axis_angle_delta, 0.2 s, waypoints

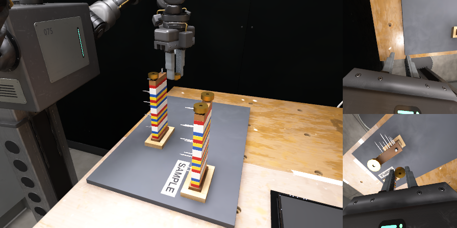R 495 -44 244, 0 0 -100, 48 88 0, 28. L 425 348 219, 27 -13 -95, -44 -90 0, 29. Base. Camera 612 -628 436, -19 86 -48, 98 21 -1

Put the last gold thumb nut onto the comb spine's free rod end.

right position: -2.1 1.8 2.9; rotation: 0.00 0.00 1.00 13.0; gripper: 1.7
left position: 0.0 0.0 0.0
base: 0.0 0.0 0.0
